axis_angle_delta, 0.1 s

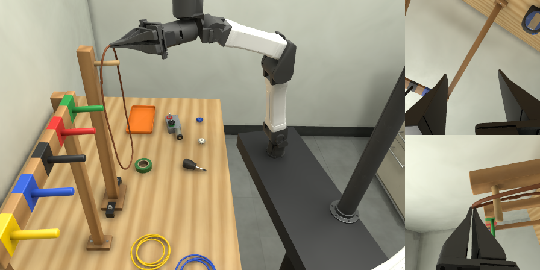R 588 -247 1342, 91 41 0, -11 25 -96, 2. L 443 287 1018, 95 -25 -16, 12 80 -58, 75. Camera 569 509 1677, -20 -74 -64, -97 23 4

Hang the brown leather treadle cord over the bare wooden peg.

right position: 0.8 -0.5 -1.3; rotation: -0.04 0.99 0.16 1.4; gripper: 0.0
left position: 0.0 0.0 0.0
